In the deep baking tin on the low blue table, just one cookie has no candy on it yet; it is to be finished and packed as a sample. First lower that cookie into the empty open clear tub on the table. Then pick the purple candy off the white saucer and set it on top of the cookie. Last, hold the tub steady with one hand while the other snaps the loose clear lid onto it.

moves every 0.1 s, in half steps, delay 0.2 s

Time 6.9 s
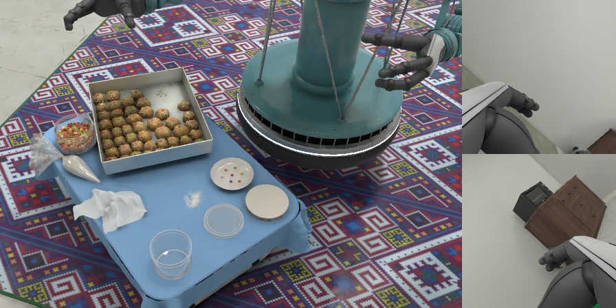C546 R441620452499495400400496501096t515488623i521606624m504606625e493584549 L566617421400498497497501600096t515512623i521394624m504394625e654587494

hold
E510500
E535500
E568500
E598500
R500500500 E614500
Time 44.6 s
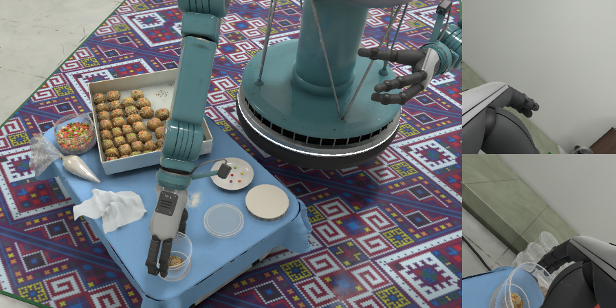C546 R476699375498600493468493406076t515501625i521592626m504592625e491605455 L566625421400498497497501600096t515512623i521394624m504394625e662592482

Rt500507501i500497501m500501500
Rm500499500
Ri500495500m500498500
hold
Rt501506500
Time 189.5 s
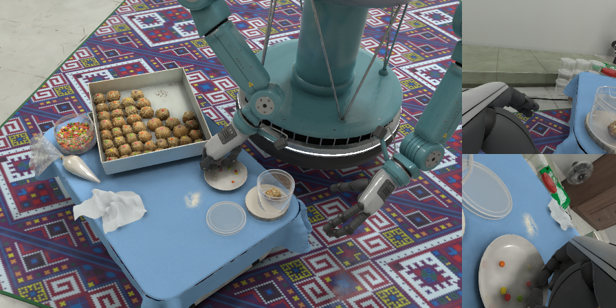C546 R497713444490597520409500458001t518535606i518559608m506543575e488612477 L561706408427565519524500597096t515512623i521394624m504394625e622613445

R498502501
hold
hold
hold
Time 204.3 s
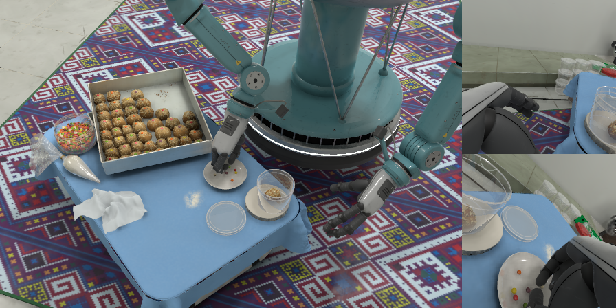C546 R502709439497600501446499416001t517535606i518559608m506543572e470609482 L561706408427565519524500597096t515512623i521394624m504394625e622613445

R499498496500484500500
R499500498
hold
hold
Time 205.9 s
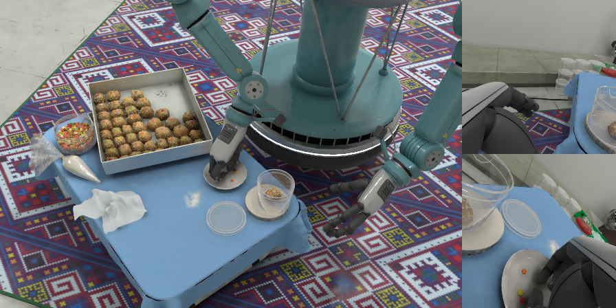C546 R502714438498600501437500422002t517535606i518559608m506543574e477611481 L560706408427565519525500597096t515512623i521394624m504394625e622613445

R500502500
hold
hold
Rt500502500i500497500
Rt500505500i500495500
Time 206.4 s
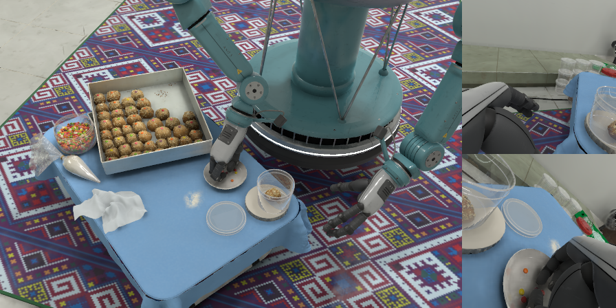C546 R502714438498600501437500422002t517535606i518559608m506543574e478611481 L561706408427565519525500597096t515512623i521394624m504394625e622613445

hold
Ri500495500
Ri500495500
Rt500497500i500499500
Rt500498499i500499499m500500498
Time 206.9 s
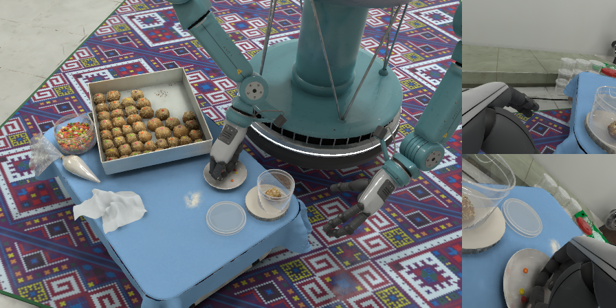C546 R502714438498600501437500422000t517539606i519555608m506543574e478611481 L561706408427565519525500597096t515512623i521394624m504394625e622613445

Rt501502499i501498499m500500497
Rt501502499i501497499
Rm500500497
hold
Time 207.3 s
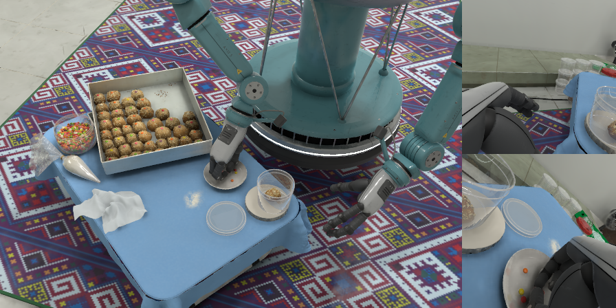C546 R502714439498600502437500422000t517537606i519553608m506543572e478611481 L560706408427565519525500597096t515512623i521394624m504394625e622613445

Ri500498499
Rt500502499
hold
R500496500
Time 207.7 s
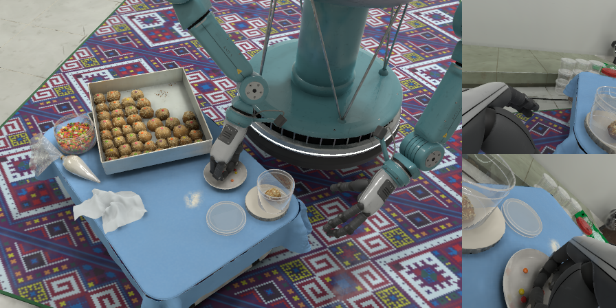C546 R502714439498600501437500422000t518537606i519553608m506543570e478611481 L560706408427565519525500597096t515512623i521394624m504394625e622613445

R500492500
R500488500
R500484500
R500478500
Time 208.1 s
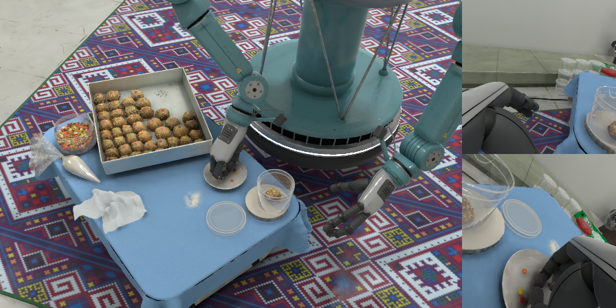C546 R502713439498600502437500422000t518537606i519553608m506543570e476610482 L560706408427565519525500597096t515512623i521394624m504394625e622613445

R500480500
hold
hold
hold
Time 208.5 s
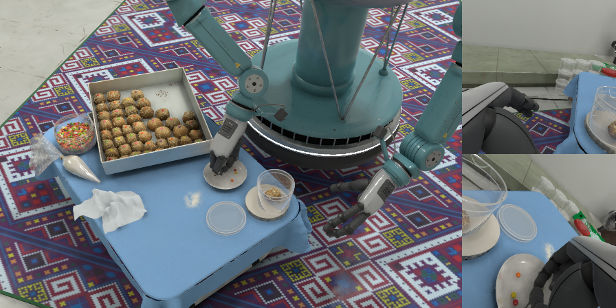C546 R502709439498600502437500422000t518537606i519553608m506543570e473610483 L561706408427565519524500597096t515512623i521394624m504394625e622613445

R505498489500494500500
R509496476500488500500e497496480
R514494465499480498500e496494474
R516494461499476498500e494494475
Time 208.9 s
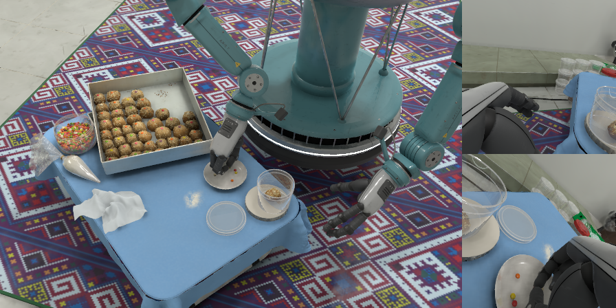C546 R502709437498600501439500421000t518537606i519553608m506543570e473609481 L560706408427565519524500597096t515512623i521394624m504394625e622613445

R519492459499476498500e497494475
R519494459500476497500
R519498461499478496500
R518500467498480497500
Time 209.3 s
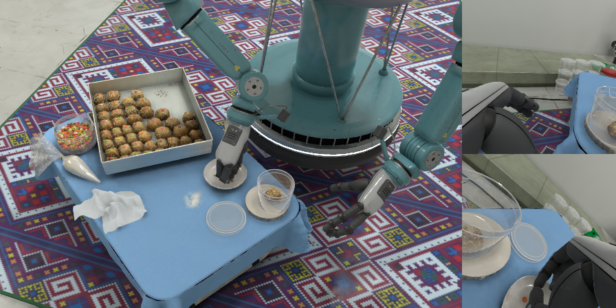C546 R506707429499600500453500412000t518537606i519553608m506543570e473608475 L561706408427565519524500597096t515512623i521394624m504394625e622613445

R518502474499482498500
R515502479499486498500
R513504483499488498500
R511504485499490498500
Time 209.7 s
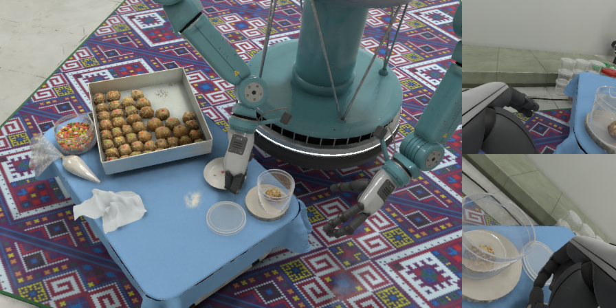C546 R510708422500600500466500406000t518537606i519553608m506543570e474608472 L560706408427565519525500597096t515512623i521394624m504394625e622613445

R507502490502494499500
hold
hold
hold
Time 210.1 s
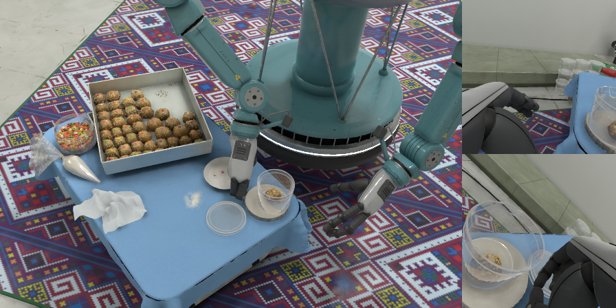C546 R512708420501600500472501404000t518537606i519553608m506543570e475608470 L560706408427565519525500597096t515512623i521394624m504394625e622613445

R503506500
R507510500497498500500
R509510499
R504510499
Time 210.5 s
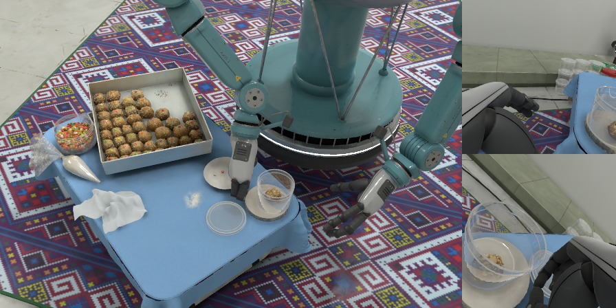C546 R513709420502600499472500404000t518537606i519553608m506543570e476608470 L560706408427565519525500597096t515512623i521394624m504394625e622613445

R502510499
R502510499
R500508500
hold
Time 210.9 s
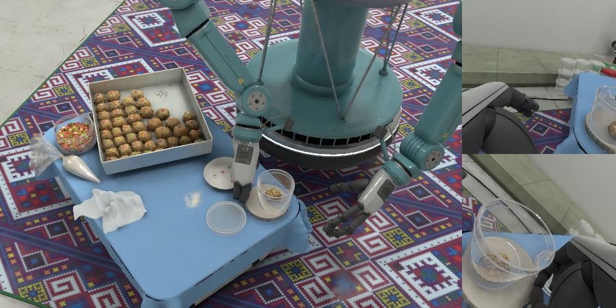C546 R513711419502600499473499404000t518537606i519553608m506543570e479609470 L560706408427565519525500597096t515512623i521394624m504394625e622613445

R500504500
hold
hold
hold
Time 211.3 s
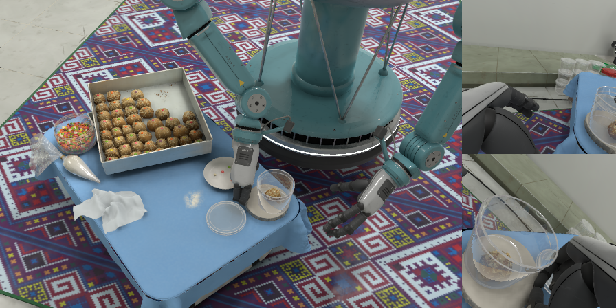C546 R513712419502600499473499404000t518537606i519553608m506543570e480609470 L561706408427565519525500597096t515512623i521394624m504394625e622613445

hold
Rt500501500i500499500
Rt500499500i500499500
Ri500501500
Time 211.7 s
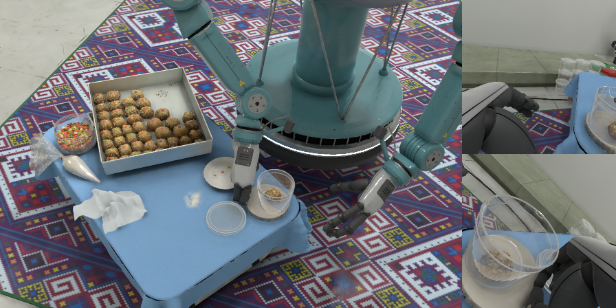C546 R513712419502600499473499404000t518537606i519553608m506543570e480609470 L561706408427565519524500597096t515512623i521394624m504394625e622613445

Rt500498500i500502500
Rt500497500i500503500
Rt500497500i499506500m500500502
Rt500499500
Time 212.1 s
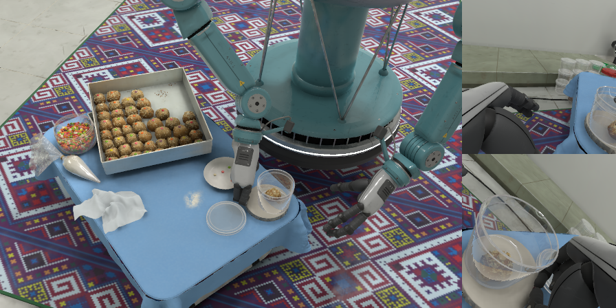C546 R513712419502600499473499404000t517535606i519554608m506543570e480609470 L560706408427565519524500597096t515512623i521394624m504394625e622613445

Rm500500503
hold
Rm500500502
hold
hold
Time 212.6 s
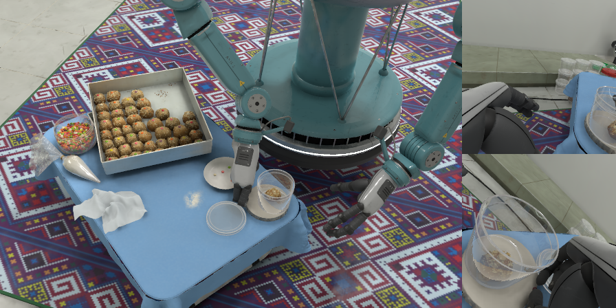C546 R513712419502600499473499404002t517534606i518559608m506543573e480609470 L560706408427565519524500597096t515512623i521394624m504394625e622613445

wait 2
R500498500
R500496500
R500492500503502500500
R498490501m500501501
R496488501500500500500
R494484502e480492497
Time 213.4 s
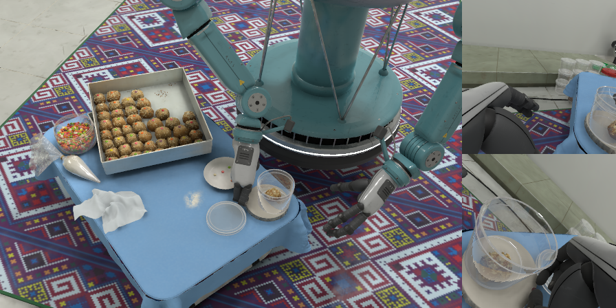C546 R513711419502600500472501404002t517534606i518559608m506543573e478609470 L560706408427565519525500597096t515512623i521394624m504394625e622613445

R491482501
R490482503
R490482503
R490484503
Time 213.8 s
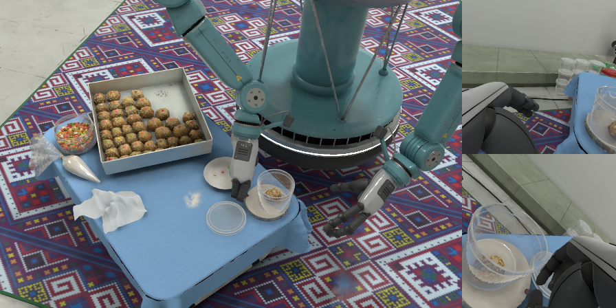C546 R512708420502600500472500404002t517534606i518559608m507544574e474607470 L561706408427565519524500597096t515512623i521394624m504394625e622613445

R491488501
R494490502
hold
R498498501
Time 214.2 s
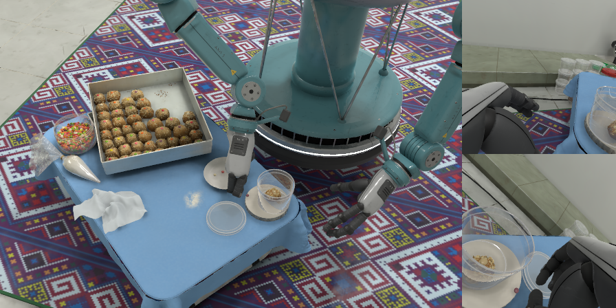C546 R510704420502600500472500404002t517534606i518559608m507544574e470606471 L560706408427565519525500597096t515512623i521394624m504394625e622613445

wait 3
Rt500499501i499502502
Rt501493509i498511511
Rt500479517i496528517
Rt501465517i496537514
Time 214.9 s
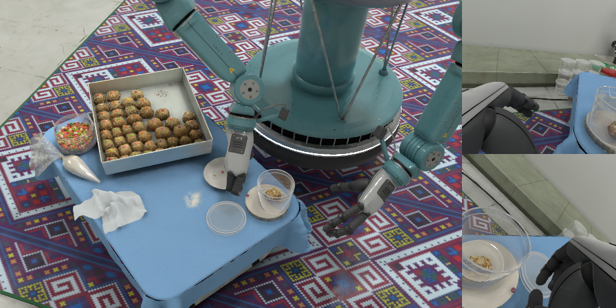C546 R510704420502600500472500404003t517534607i518560609m507544574e470606471 L561706408427565519525500597096t515512623i521394624m504394625e622613445

Rt500464509i500534504
Rt498473501i501518499
Rt497485498i502508498
hold
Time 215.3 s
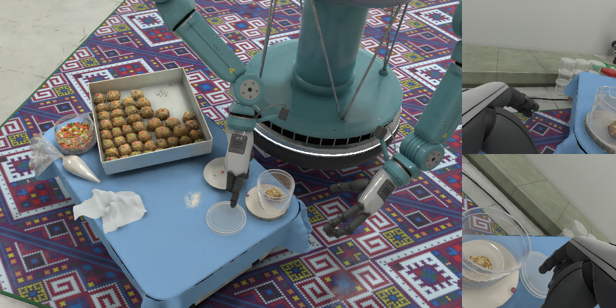C546 R510704420502600500472500404059t518498625i514601625m507544574e470606471 L561706408427565519525500597096t515512623i521394624m504394625e622613445

hold
R499500498502508499500t500502501i500498501
R497498500504518495500t500508501i500492501
R496498501504524492500t500511501i500489501
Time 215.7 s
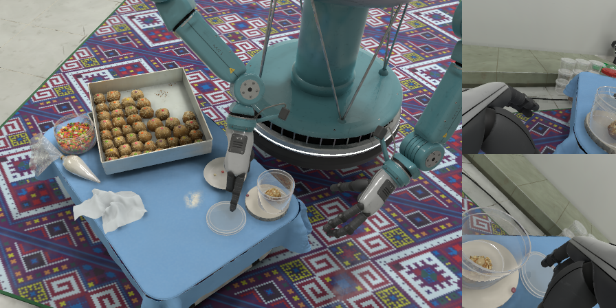C546 R510704420502600500472500404072t515488623i516605624m507544574e470606471 L561706408427565519524500597096t515512623i521394624m504394625e622613445

R496498501506528491500t500513501i500488501
R496498501507532490500t500510500i500487500
R497498500506532491500t500506499i500487500e503502498
R497498500505530489500t499503498i499489500
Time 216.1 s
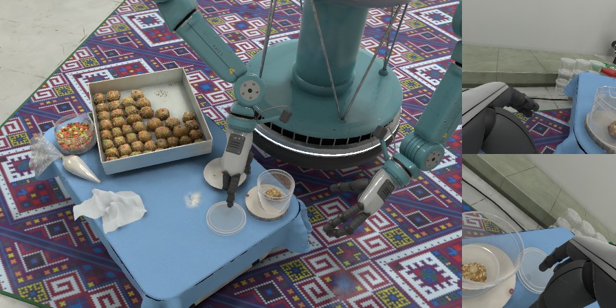C546 R509703420508600503455506411053t516500626i516593625m507544574e471606472 L561706408427565519524500597096t515512623i521394624m504394625e622613445

R496498501506530491500t499507499i499488500
R494496502507532490500t500512500i500488500
R496498501507532490500t500512500i500488500
R496498501506530491500t500512500i500487500
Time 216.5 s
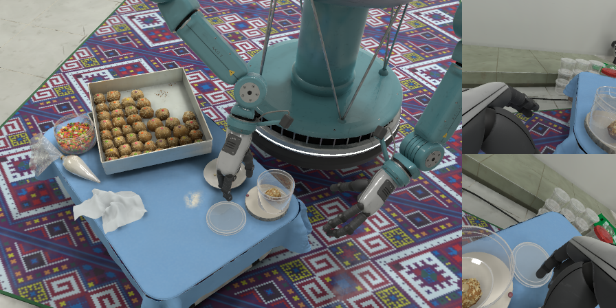C546 R508703421516599504436514424038t515507624i515577626m507544574e471607473 L560706408427565519525500597096t515512623i521394624m504394625e622613445

R496498501506530491500t500510500i500488500
R496498501505530489500t500509500i500494500
R497498502505532489500t501510500i501495500e502500499
R497498502506532491500t500510500
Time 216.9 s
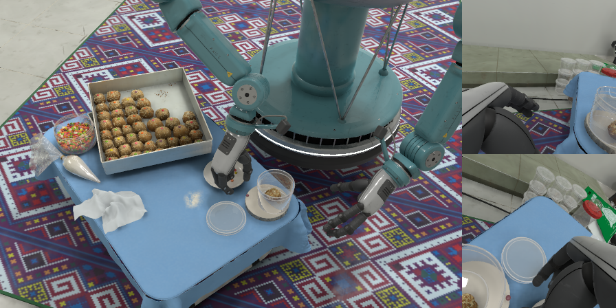C546 R508702421524597504422522441017t515521624i515563626m507544574e472608474 L561706408427565519525500597096t515512623i521394624m504394625e622613445

R496498501506530491500t500505500
R497498502507530490500t501508498i502489497m500500499
R496498501507530490500t500501500i500499500m500499500
R496498501506532491500t500501500i500499500
